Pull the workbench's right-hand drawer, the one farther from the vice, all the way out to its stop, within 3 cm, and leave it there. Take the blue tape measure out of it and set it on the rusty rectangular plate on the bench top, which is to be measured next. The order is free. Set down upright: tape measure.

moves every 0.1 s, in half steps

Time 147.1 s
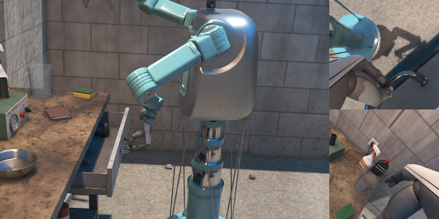C520 R428550732500600500400500502096t515488623i521606624m504606625e485549776 L473688653421562502438421501000t515456623i521450625m504455623e485601597

L605500498498500457500
L603500497498500457500
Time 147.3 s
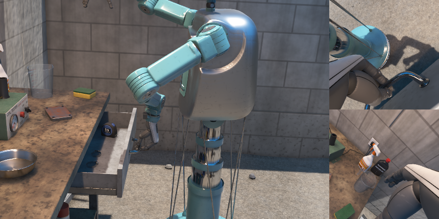C520 R428550732500600500400500502096t515488623i521606624m504606625e485549776 L483689653431572502428431501000t515456623i521450625m504455623e485601596

L603500497497500459500
L597498496498500462500
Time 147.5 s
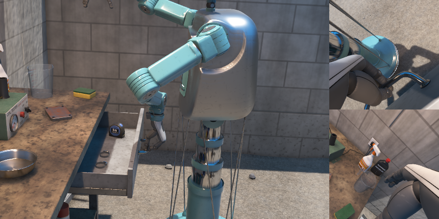C520 R428550732500600500400500502096t515488623i521606624m504606625e485549776 L492689653441581501419441501000t515456623i521450625m504455623e486601596

L589498497499500464500t506466479
L579498497499500469500e503506503
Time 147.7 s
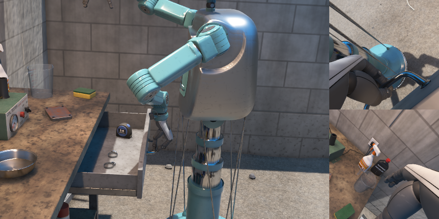C520 R428550732500600500400500502096t515488623i521606624m504606625e485549776 L500689652452588501412452502000t515456623i521450625m504455623e486602595

L572498498499500473500
L563498498499502479500
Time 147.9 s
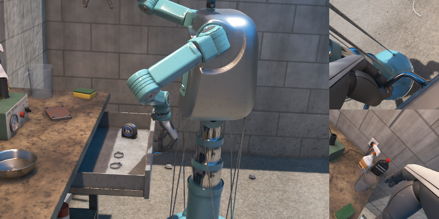C520 R428550732500600500400500502096t515488623i521606624m504606625e485549776 L507689652460592501408460501000t515456623i522450625m504455623e486602596

L552498498499502484500
L536498499499500488500
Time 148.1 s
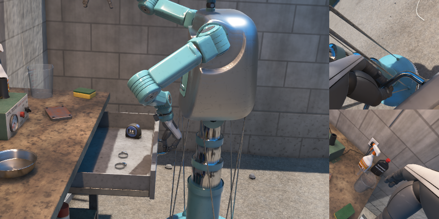C520 R428550732500600500400500502096t515488623i521606624m504606625e485549776 L511690652465594501407465502000t515456622i522450625m504455623e487603596

L522498499
hold
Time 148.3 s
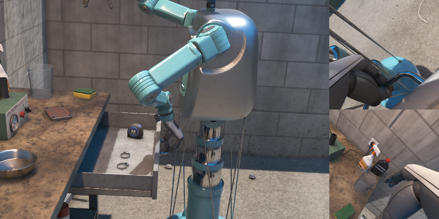C520 R428550732500600500400500502096t515488623i521606624m504606625e485549776 L512690652467594501406467502000t515456622i522450625m504455623e487604596

hold
Lt503482492i498514494m500504498
L509496500t500499500i500501500m500501500
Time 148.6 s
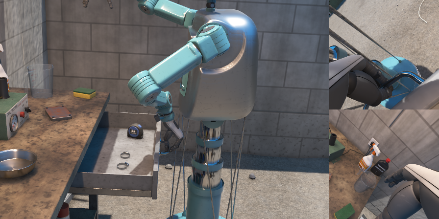C520 R428550732500600500400500502096t515488623i521606624m504606625e485549776 L513690652467594501406467502000t515456623i521450625m504455623e487604596

L507496499t500501500i500499500m500499500
L502498496503502499500t500500499i500499499m500498499
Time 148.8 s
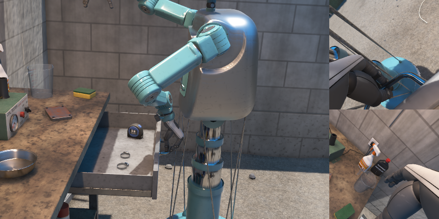C520 R428550732500600500400500502096t515488623i521606624m504606625e485549776 L513689652467594501406467502000t515459624i522449626m504455623e487604596

L500500487512506499500t500500499i500498499m500497500
L498500475522508499500t500501499i500497499m500496500
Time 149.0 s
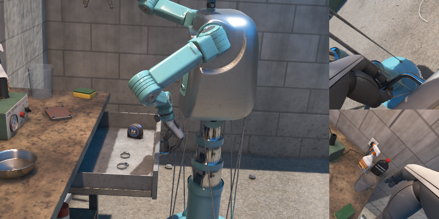C520 R428550732500600500400500502096t515488623i521606624m504606625e485549776 L513689651468595505405468502000t515459623i522448625m504453622e488603593

L498500466529510498500t500509501i500491501m500488502
L497500463534512498500t500512502i500491501m500488502
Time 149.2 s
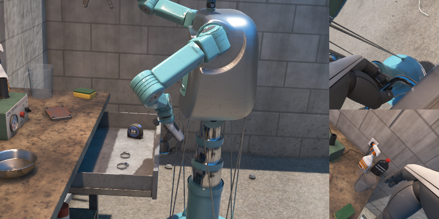C520 R428550732500600500400500502096t515488623i521606624m504606625e485549776 L513689648469594515405468502000t515462623i522445625m504449623e490600586

L496500465533512500500m500489502e542474423
L494500471530510501500t500503501e547482432
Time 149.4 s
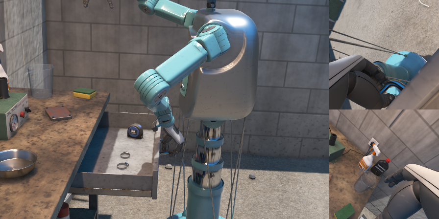C520 R428550732500600500400500502096t515488623i521606624m504606625e485548776 L512689645470591528405468503015t515469624i522439625m504441625e495597577

L498500481520506500500e533492458
Le514498484
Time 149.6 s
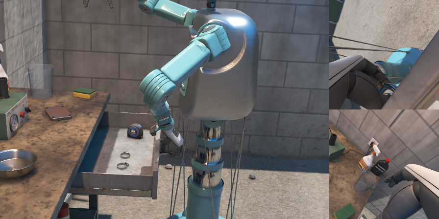C520 R428550732500600500400500502096t515488623i521606624m504606625e485549776 L512689643470588536406467502017t515470625i522438625m504438625e498596572

hold
Lt500495500i499503500m500502500
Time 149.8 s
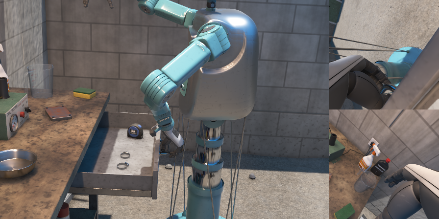C520 R428550732500600500400500502096t515488623i521606624m504606625e485548776 L512689643470588537406467502016t515469625i522438625m504438625e499596572

Lt500493500i499505500m500505500
Li500505500
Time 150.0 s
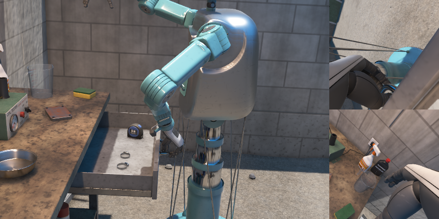C520 R428550732500600500400500502096t515488623i521606624m504606625e485548776 L512689643470588537406467502010t515466625i521440626m504440625e499596572

Lt500494500i500506500m500505500
Lt500494500i500506500m500505500
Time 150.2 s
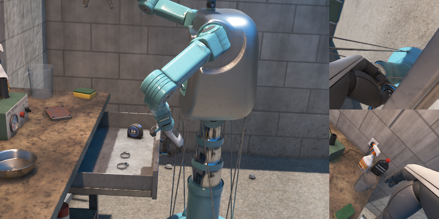C520 R428550732500600500400500502096t515488623i521606624m504606625e485548776 L512689643470588537406467502004t515462625i521443626m504443625e499596572

Lt500494500i500506500m500505500
Lt500498499m500505500
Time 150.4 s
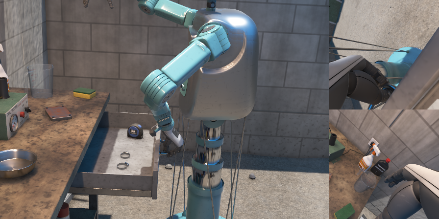C520 R428550732500600500400500502096t515488623i521606624m504606625e485548776 L512689643470588537406467502000t515460625i521447626m504446625e499596572

L512500499t501488496i499506497m500502499
L525500498499500497500t503474488i498515492m501505496
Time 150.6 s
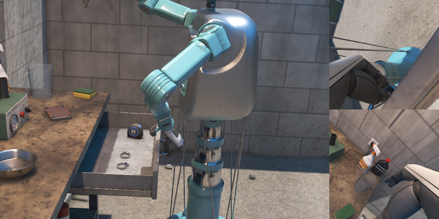C520 R428550732500600500400500502096t515488623i521606624m504606625e485548776 L512689643470588537406467502000t515460625i521449626m504449625e499596572

L540500499t505463480i498521488m501508494
L558500498500500496500t507458475i499522487m501509494
